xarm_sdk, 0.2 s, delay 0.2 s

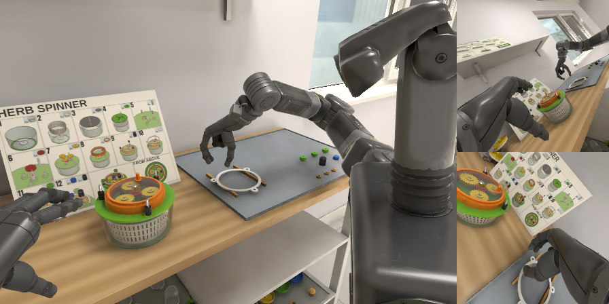R 447 -291 123, 0 0 -100, 99 -12 0, 37, tips 15 20 125, 23 72 125, 7 73 125, -10 41 66, -22 39 59. L 503 157 181, 15 -75 -64, -12 63 -77, 96, tips 15 12 123, 21 -106 124, 4 -106 125, -13 -107 122, -28 -104 102. Base. Camera 182 385 467, 30 -86 -40, -94 -34 2
right.set_servo_cartesian([446.7, -291.5, 122.9, 179.9, 0.0, 83.3])
right.set_gripper_position(330)
right.move_thumb(14.9, 20.5, 124.7)
right.move_index(23.5, 72.0, 125.5)
right.move_middle(6.7, 73.4, 125.4)
right.move_ring(-10.0, 40.5, 65.8)
right.move_little(-21.5, 39.0, 59.3)
left.set_servo_cartesian([503.3, 157.3, 180.9, -130.0, 0.2, -169.2])
left.set_gripper_position(850)
left.move_thumb(15.1, 12.0, 123.1)
left.move_index(21.1, -105.7, 124.2)
left.move_middle(4.0, -106.2, 125.3)
left.move_ring(-12.5, -106.9, 121.5)
left.move_little(-28.1, -104.4, 102.2)
base.move(0.0, 0.0, 0.0)

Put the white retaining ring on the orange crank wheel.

right.set_servo_cartesian([379.0, -358.0, 86.6, 180.2, 0.0, 82.0])
right.set_gripper_position(180)
right.move_thumb(14.9, 29.7, 124.2)
right.move_index(23.5, 64.9, 125.5)
right.move_middle(6.5, 64.2, 125.0)
right.move_ring(-10.0, 40.5, 66.0)
right.move_little(-21.0, 39.1, 59.0)
left.set_servo_cartesian([502.8, 156.9, 181.2, -130.0, 0.2, -169.2])
base.move(0.1, 0.1, 0.0)
